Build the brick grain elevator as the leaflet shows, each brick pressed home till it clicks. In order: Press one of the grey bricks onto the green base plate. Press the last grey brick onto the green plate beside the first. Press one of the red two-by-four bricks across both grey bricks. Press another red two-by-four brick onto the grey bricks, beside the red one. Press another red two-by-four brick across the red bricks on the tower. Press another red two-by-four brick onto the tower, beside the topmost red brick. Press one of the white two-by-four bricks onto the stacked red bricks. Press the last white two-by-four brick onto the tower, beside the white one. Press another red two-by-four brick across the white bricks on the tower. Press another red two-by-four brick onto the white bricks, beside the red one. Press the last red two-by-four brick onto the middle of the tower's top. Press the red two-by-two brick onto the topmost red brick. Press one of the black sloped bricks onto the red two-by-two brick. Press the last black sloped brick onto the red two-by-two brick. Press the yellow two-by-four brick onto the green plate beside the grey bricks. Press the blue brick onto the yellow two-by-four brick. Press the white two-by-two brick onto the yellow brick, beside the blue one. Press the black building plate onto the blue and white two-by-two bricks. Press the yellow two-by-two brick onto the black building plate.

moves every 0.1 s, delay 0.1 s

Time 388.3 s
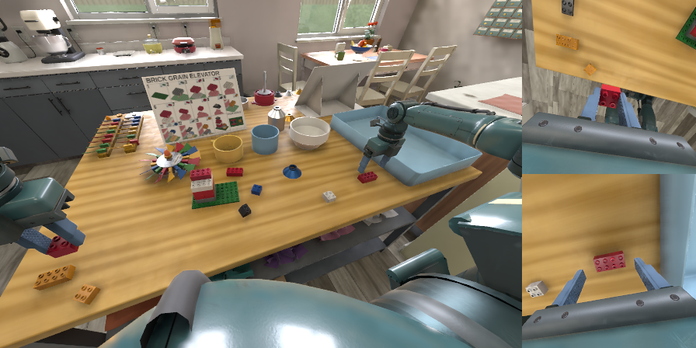C543 R607608376500600499595500532088e616538304 L416574288500600500592500538030e373517227 E480544

hold
hold
hold
R500509499
R500518497500501500500
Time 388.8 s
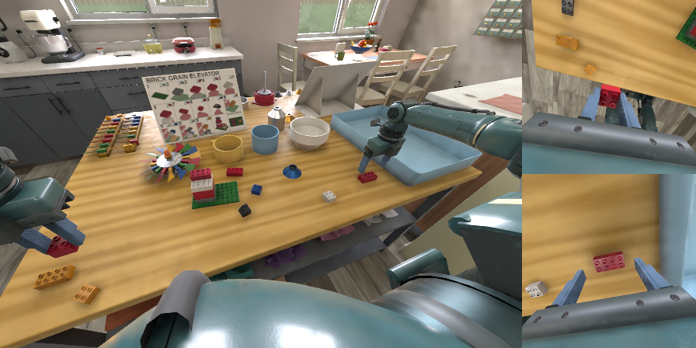C543 R606609376500600500595500532088e616538304 L416574288500600500592500538030e373517227 E480544

R500524497
R500523498
R500518499
R500512499
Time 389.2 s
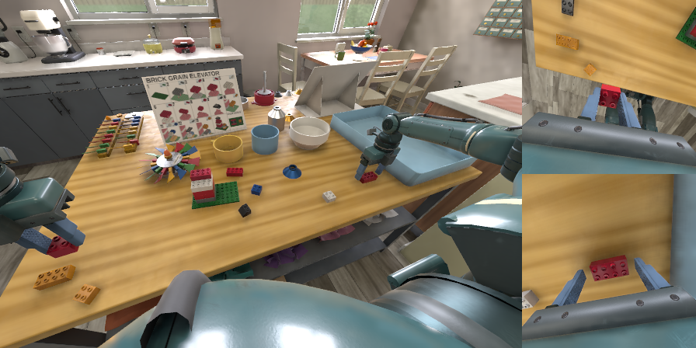C543 R606618375500600499595500531088e615541305 L416574288500600500592500538030e373517227 E480544

R500506500
R500502500
hold
R500500500501500500460
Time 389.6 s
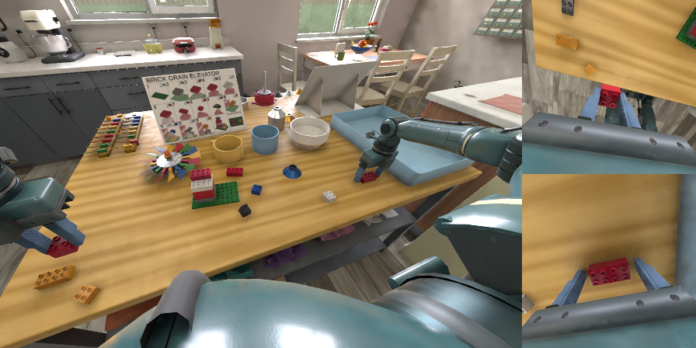C543 R606620375500600500595500531088e614542305 L416574288500600500592500538030e373517227 E480544

R500500500501500500460
R500500500500500500460
R500500500500500500460
R500500500500500500460
